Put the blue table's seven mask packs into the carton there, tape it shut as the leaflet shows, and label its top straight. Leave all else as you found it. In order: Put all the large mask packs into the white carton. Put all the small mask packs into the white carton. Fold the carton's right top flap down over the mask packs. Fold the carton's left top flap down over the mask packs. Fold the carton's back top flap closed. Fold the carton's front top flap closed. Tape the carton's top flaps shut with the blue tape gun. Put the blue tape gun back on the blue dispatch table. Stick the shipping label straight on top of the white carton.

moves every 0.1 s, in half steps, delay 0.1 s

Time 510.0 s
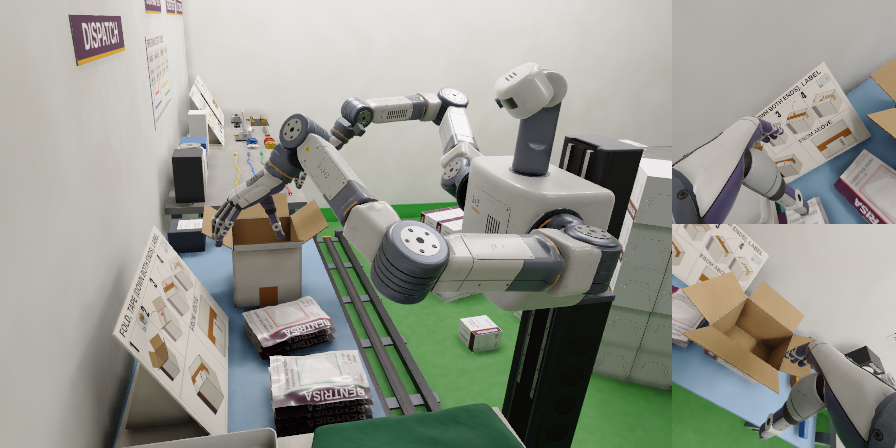C523 R493608581500600500402500480096t515488623i521606624m504606625r487607622l472604602e589560626 L461600470500600500598500520096t515512623i521394624m504394625r487393622l472396602e529583411

hold
R500496500 L500496500
R500486500e500486500 L500486500e500486500
R500472500e500470500 L500472500e500472500
R500458500e500456500 L500458500e500458500
R502448500e500454500 L502448500e500450502
R500444500e500454500 L500444500e500448502
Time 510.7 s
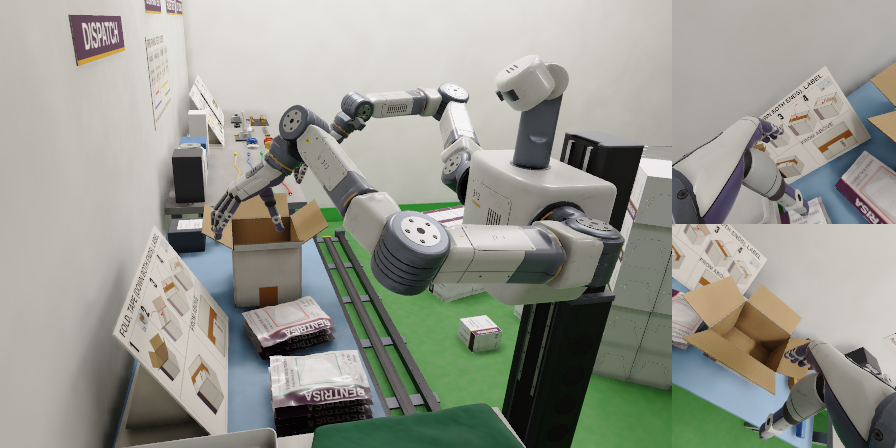C523 R493602581500600500402500480096t515488623i521606624m504606625r487607622l472604602e589553626 L461594470500600500598500520096t515512623i521394624m504394625r487393622l472396602e529576411

R500448500e500454500 L500448500e500452502
R500450500e500454500 L500452500e500452500
R500452500e500454500 L500452500e500452500
R500454500e500454500 L500454500e500454500
R500456500e500454500 L500454500e500456500
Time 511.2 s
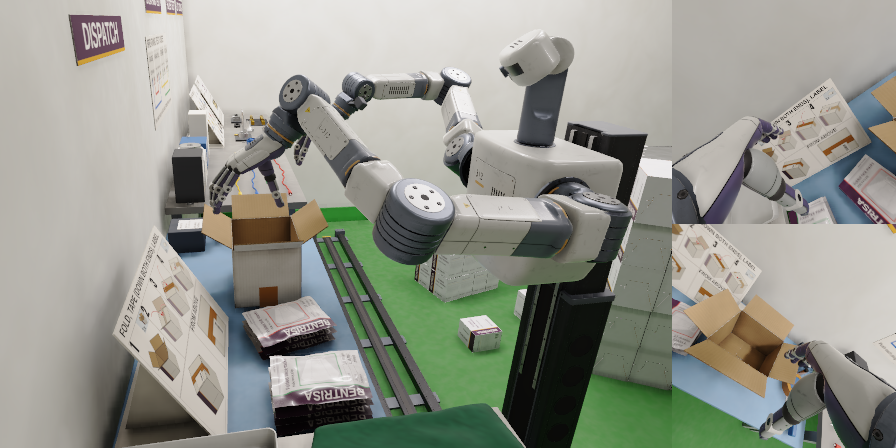C523 R493589581500600500402500480096t515488623i521606624m504606625r487607622l472604602e589542626 L461581470500600500598500520096t515512623i521394624m504394625r487393622l472396602e529564411

R500458500e500454500 L500458500e500456500
R500458500e500454500 L500456500e500456500
R500456500e500454500 L500456500e500454500
R500454500e500454500 L500454500e500454500
R500456500e500454500 L500458500e500456498
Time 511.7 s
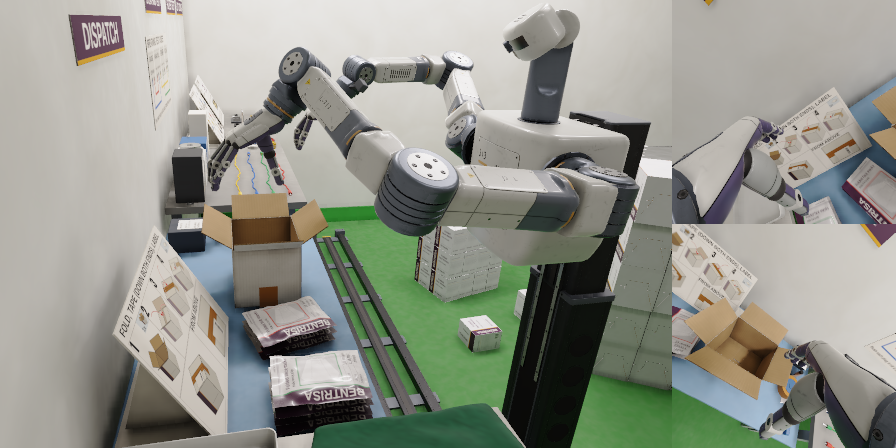C523 R493578581500600500402500480096t515488623i521606624m504606625r487607622l472604602e589530626 L461570470500600500598500520096t515512623i521394624m504394625r487393622l472396602e529553411

R500466500e500454500 L500466500e500460496
R500480500e500470500 L500480500
hold
hold
L498500500
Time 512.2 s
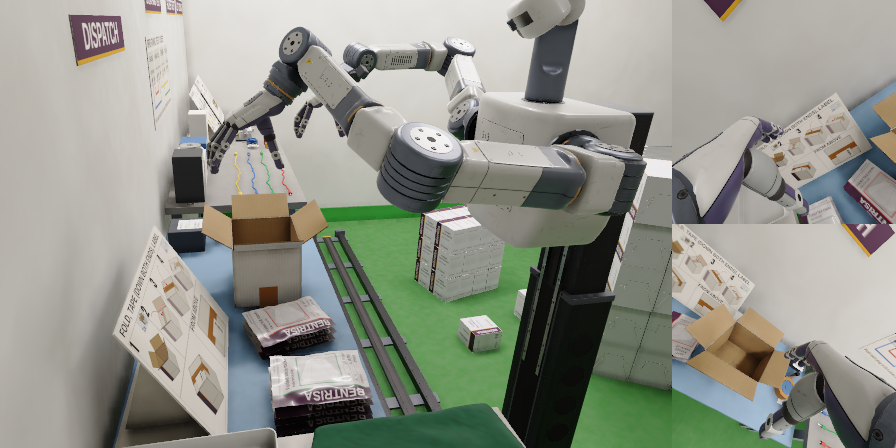C523 R493573581500600500402500480096t515488623i521606624m504606625r487607622l472604602e589524626 L461564470500600500598500520096t515512623i521394624m504394625r487393622l472396602e529547411

hold
hold
B500499500
B500493500
B500482500
B500468500
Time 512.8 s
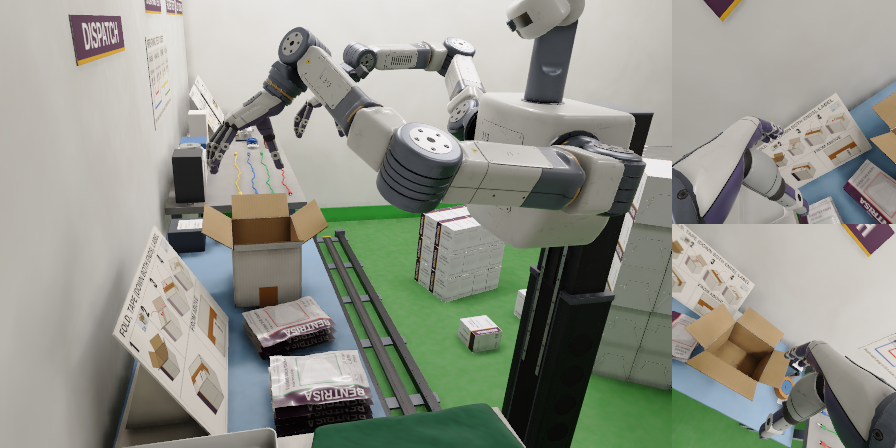C523 R493572582500600500402500480096t515488623i521606624m504606625r487607622l472604602e588524629 L461564471500600500598500520096t515512623i521394624m504394625r487393622l472396602e528547414

L498500510 B500455500
B500445500
B500438500
B500434500
B500434500
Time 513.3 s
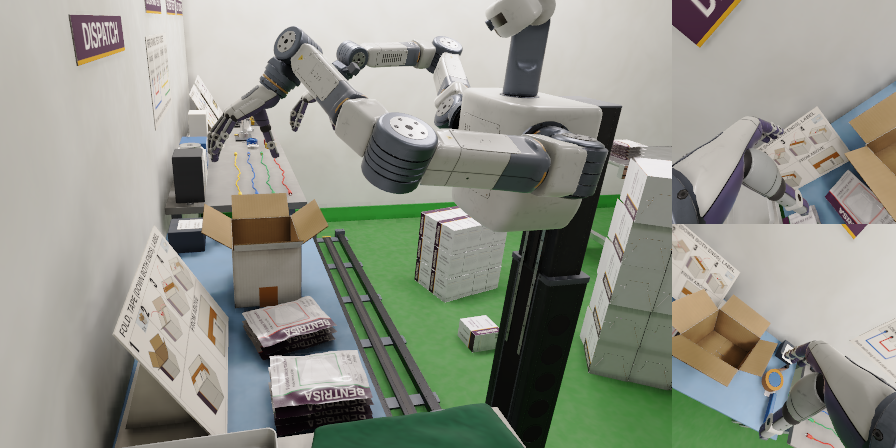C523 R487573608500600500402500480096t515488623i521606624m504606625r487607622l472604602e583524656 L455564497500600500598500520096t515512623i521394624m504394625r487393622l472396602e523547441

B500437500
B500443499
B500451499
B500462500
B500476500
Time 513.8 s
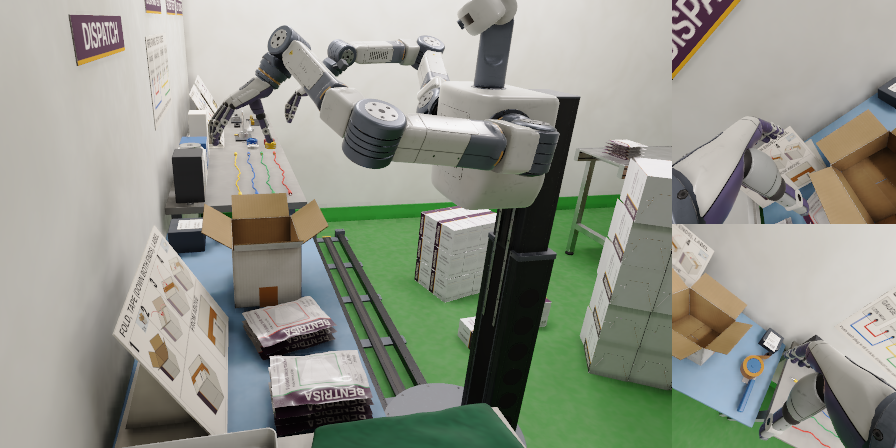C523 R481573638500600500402500480096t515488623i521606624m504606625r487607622l472604602e577524684 L449564527500600500598500520096t515512623i521394624m504394625r487393622l472396602e517547469

B500489500
hold
hold
hold
hold
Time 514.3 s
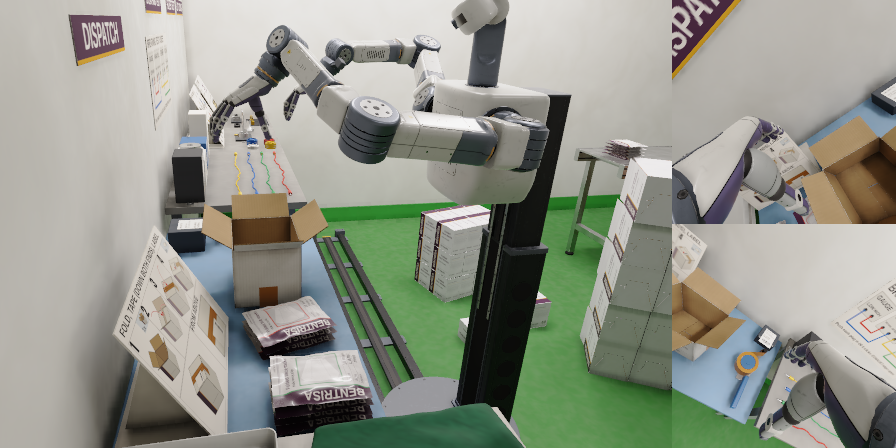C523 R481572641500600500402500480096t515488623i521606624m504606625r487607622l472604602e577524686 L449564530500600500598500520096t515512623i521394624m504394625r487393622l472396602e517547471

hold
hold
hold
hold
Lt500501500i500499500
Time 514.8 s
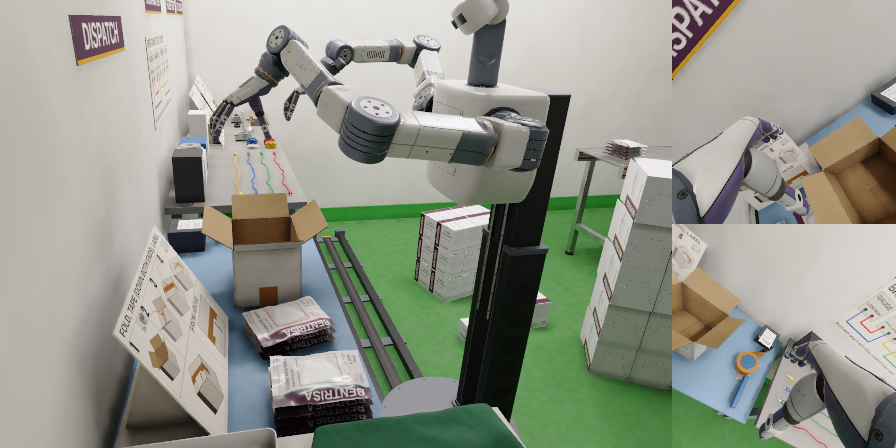C523 R480573642500600500402500480096t515488623i521606624m504606625r487607622l472604602e577524687 L448564531500600500598500520096t515512623i521394624m504394625r487393622l472396602e516547471

Lt500506498i500493497m500496498r500499499
Lt500514493i500484491m500489494r500492496l500496497
Lt502520487i500479485m500481487r500484490l499489492
Lt500518486m500482486r500482488l498486488
Lt497510490i500490490r500489491l498485487
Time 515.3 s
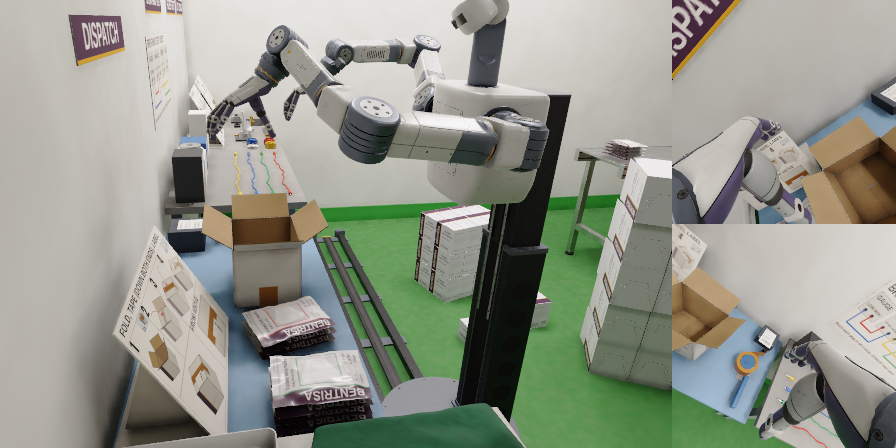C523 R480573642500600500402500480096t515488623i521606624m504606625r487607622l472604602e577524687 L448564531500600500598500520096t516529614i521377615m504379616r487381615l472389598e516547471

Lt499504496i500495495m500494495r500493494
Lt500501498r500495495
Ll499496496
Ll499496495
L500506496500502498500
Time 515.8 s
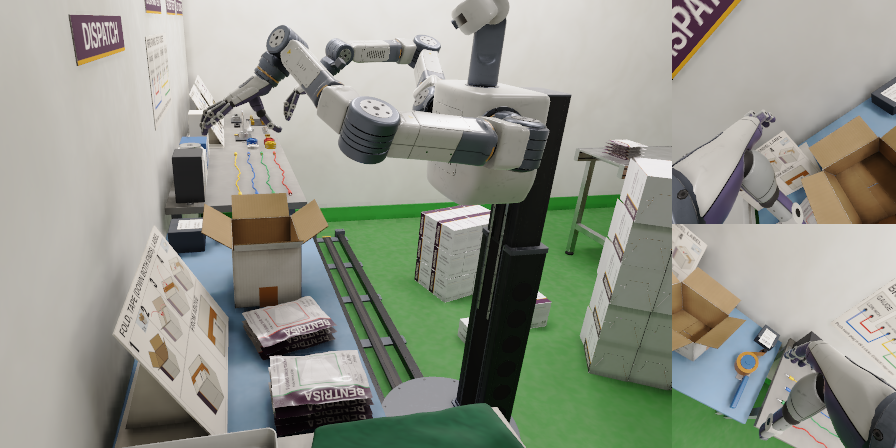C523 R480573642500600500402500480096t515488623i521606624m504606625r487607622l472604602e577524687 L448564531500600500598500520096t515536606i521370607m504370608r487370605l470377586e516547471

L501514488500506494500
L501526476498512490500
L502536466497516486500
L504550458497522482500
L507560448497528480500
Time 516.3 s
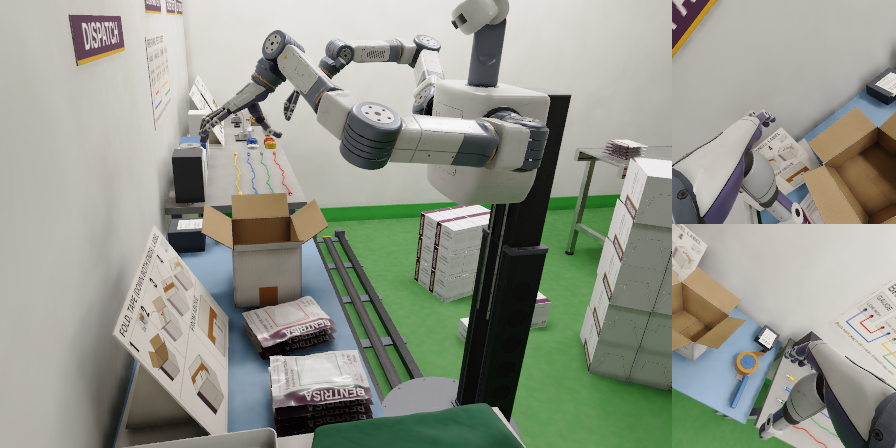C523 R480573642500600500402500480096t515488623i521606624m504606625r487607622l472604602e577524687 L449570526507600498599493512096t515536606i521370607m504370608r487370604l469375583e518551467

L511570439499532478500
L515578431501536476500
L520584425503540476500e528558449
L524590419505546478500e533564446
L532594414507548480500
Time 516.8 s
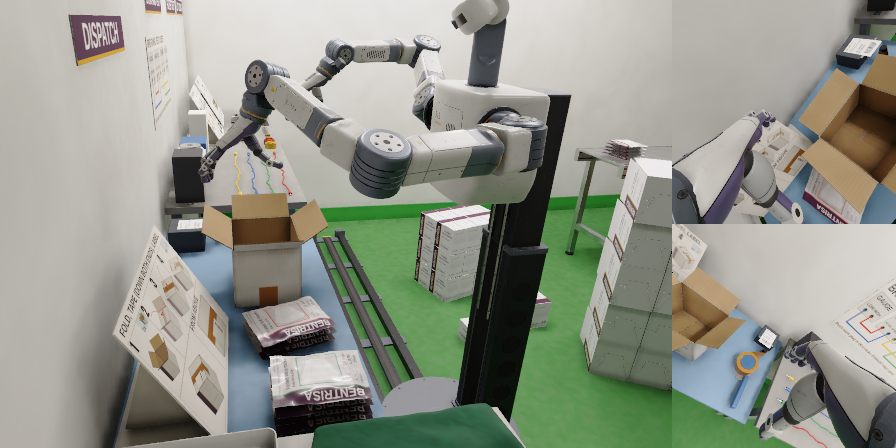C523 R480573642500600500402500480096t515488623i521606624m504606625r487607622l472604602e577524687 L454588509525597493595474482096t515536606i521370607m504370608r487370604l469375583e524564455

L538598408509550482500
L544598408513550485500
L548600406516552489500
L552596405518552495500
L556592405518548499500
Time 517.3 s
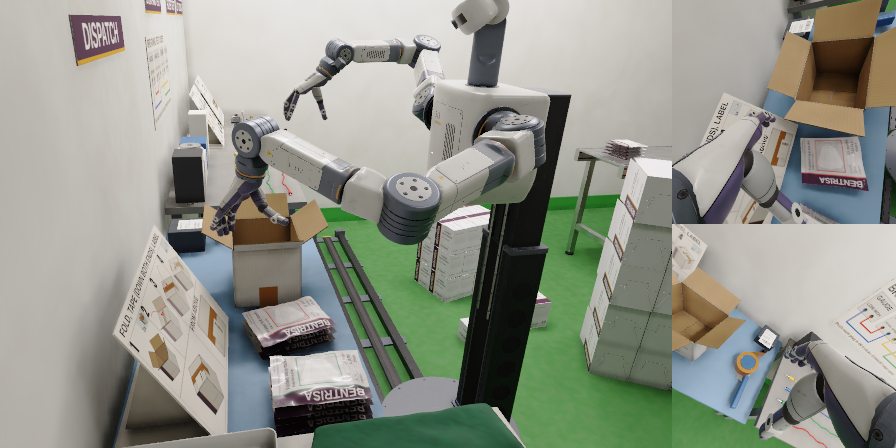C523 R480573642500600500402500480096t515488623i521606624m504606625r487607622l472604602e577524687 L464613487534594490574467441096t515536606i521370607m504370608r487370604l469375583e538579440

L562588407518546503500
L562582411518542509500e578532450
L564576415519540511500e578524454
L562570417517536515500e576518458
L560562423515534515500e572518466
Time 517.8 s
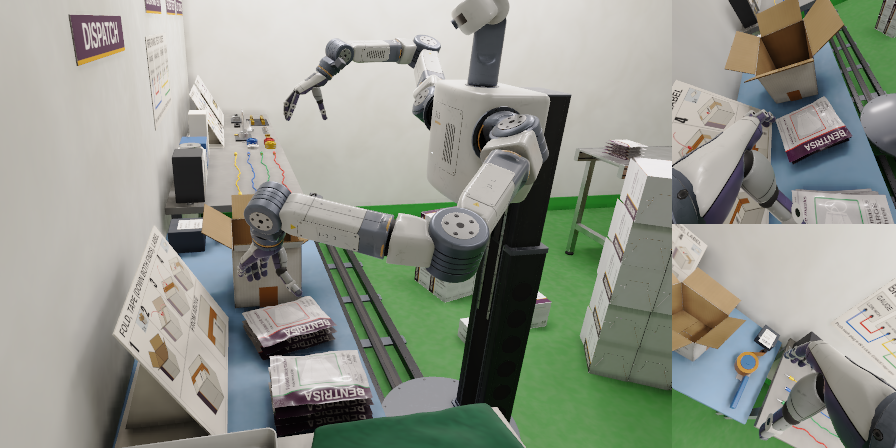C523 R480572642500600500402500480096t515488623i521606624m504606625r487607622l472604602e577524687 L479633465525597494548482414096t515536606i521370607m504370608r487370604l469375583e557587429

L557552429511530518500e569508469
L553544435509526518500
L549538442507522518500
L544530450507518516500
L536524456505516514500
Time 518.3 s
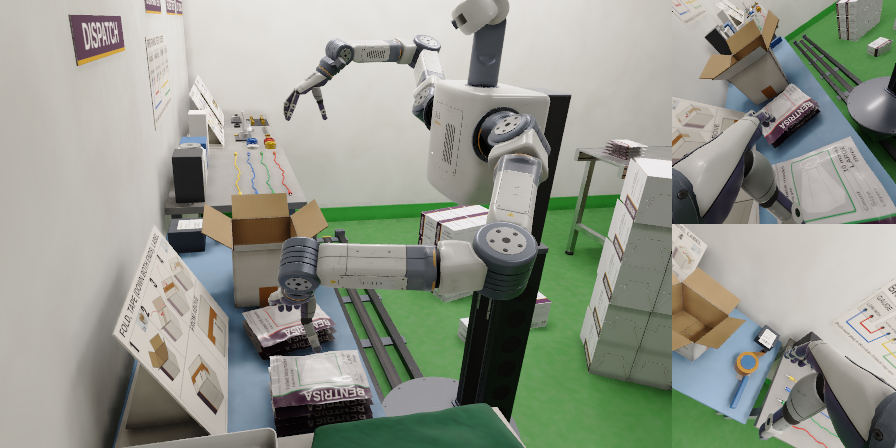C523 R480573642500600500402500480096t515488623i521606624m504606625r487607622l472604602e577524687 L492645449509600498529496404096t515536606i521370607m504370608r487370604l469375583e572588423

L530518465503512512500
L523514473502510510500
L515508481500506506500e516488491
L508506492e508492496
L502500496
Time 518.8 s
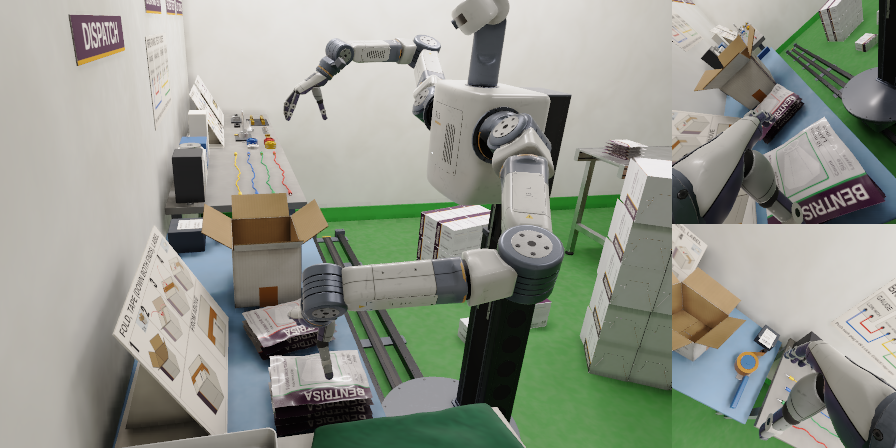C523 R480572642500600500402500480096t515488623i521606624m504606625r487607622l472604602e577524687 L497649442500600500520500402096t515536606i521370607m504370608r487370604l469375583e578587420

hold
hold
R481536483492496508500t500509501i500491501m500491500r500491500l500493504 L496536492502502502500
R462574466485492517500t500512501i500488501m500488500r500488500l500491505 L493574486502504502500
R450598456479490521500t500514501i500487500m500488500r500488500l501491504 L495602488
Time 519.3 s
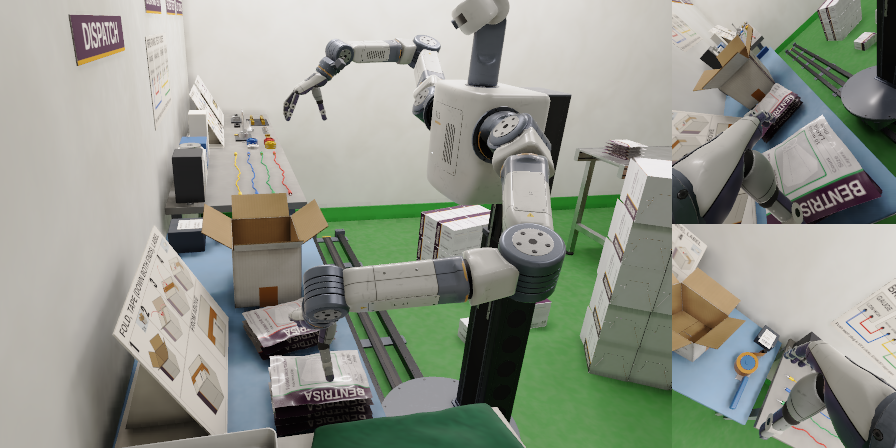C523 R478577640497600497402496479091t515493624i521599626m504601625r488601622l472600604e574528688 L497653441500600500520501402096t515536606i521370607m504370608r487370604l469375583e576590422

R446598457477490521500t500512500i500489500m500488500r500488500l501490504 L496600496
R448598456475490521500t500512500i500488500m500488500r500488500l500492502 L500590500
R450598456473490519500t500512500i500488500m500488500r500488500l500484501 L500570500
R450598456471490519500t500511500i500488500m500488500r500488500 L500556500
R448598458471490519500t500510500i500488500m500488500r500488500l500489500 L500546500t500496505i500504504m500504504r500504504l501503504
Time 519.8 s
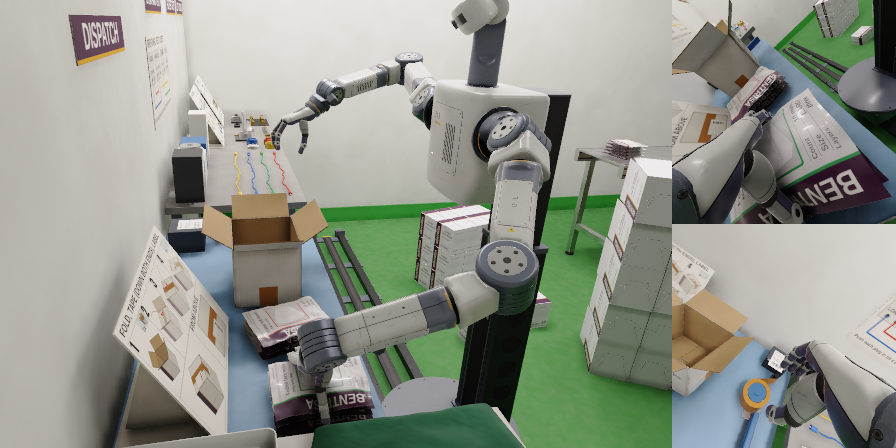C523 R465600628482595476407476473052t515513625i521579625m504581625r488581622l473580609e562544691 L497674440500600501519501402096t515537606i521370607m504370608r487370604l469375583e571599428

R452594460473490519500t500509500i500488500m500488500r500488500l500488500 L500528500t500491507i500506504m500503502r500506506l502505506
R458580466475490517500t500509500i500489500m500488500r500488500l500488500 Lt501479512i500512506m500507502r500506505
R475552477482494511500t500510500i500495500m500495500r500495500l500495500 Lt501472514i499516507m500509503r500505504l501504504
R488520493t500504500i500496500m500495500r500495500l500497500 L502504500t501479510i500511505m500506502
Rt500505500 Lt500487507i500504503m500501502
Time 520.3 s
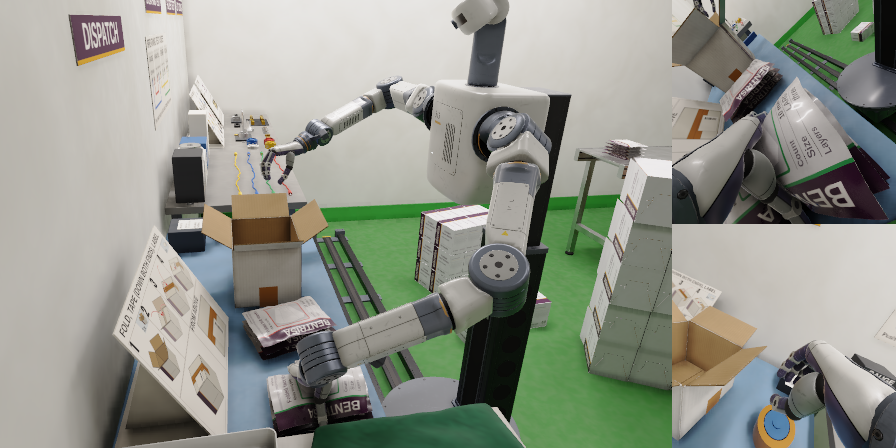C523 R456618619473586456413459473022t515528625i521564626m504565626r488565622l472566609e553559691 L496677439499600500519500402096t515524615i521383614m504379613r488377611l471381590e571600429

Rt500503499i500497499m500498499 Lt500495502i500499500m500498500r500502501l500501501
Rt501512497i500493498m500496499 Lt500499501i500498500m500498500r500502502l501502502
Rt500501500i500501500m500499500 Lt500499500m500500501r500504503l501503503
Ri500502501 Lt500498501i500501501m500501502r500505504l501504504
Lt500499501i500501502
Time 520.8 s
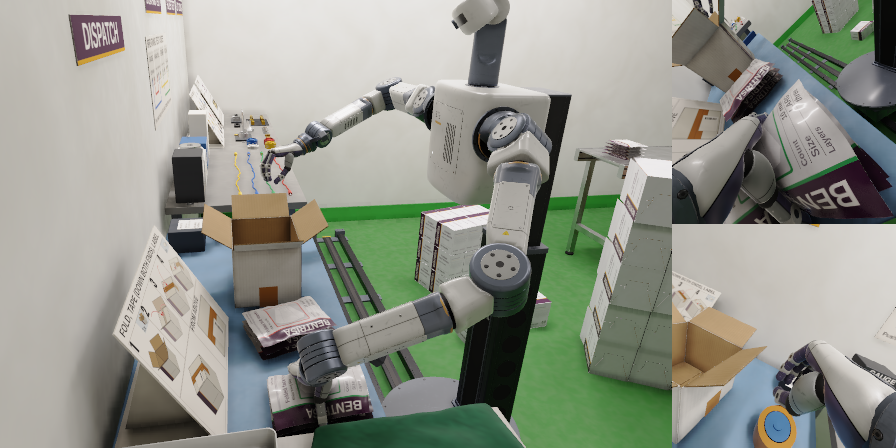C523 R456618619473586456413459474011t515534624i521560625m504561625r488563622l472565609e553559691 L496677440499600500519500402096t515525615i521380614m504378613r488380614l472384593e571600429

Rm500501500 Lt500499501i500500501
Lt500499500
R498502496500498502500e500500500 Lt500499500m500500501
R498504496500494506500e498504500 Lt500501500i501500500r500499499l499499499
R498506500498492510500e500502500 L502508500t500502499i500499499m500500501r500497497l499497497
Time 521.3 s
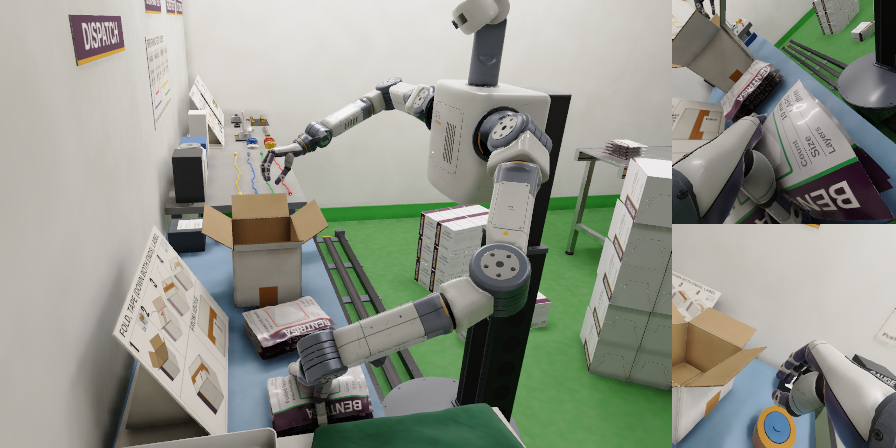C523 R456618619472585456414457472015t515531624i521562626m504562625r488563622l472565609e553559691 L496677440499600500519501402096t515526615i521380615m504378614r488382615l472386595e571600429

R496508502499492512500e500506500 Lt500502499r500496496l499496496
R494508498497492512500e498510500 Lt500502499r500496497
R494508492497488512500e496520498 L502506500t500498502i500504504m500504504r500502502l500499499e498498496
R496506494495480518500e445430481 L502504500t500496502i500504503
R500508498495474524500e451442484 L502502498t500495503i500506504m500504504r500506504l500504503
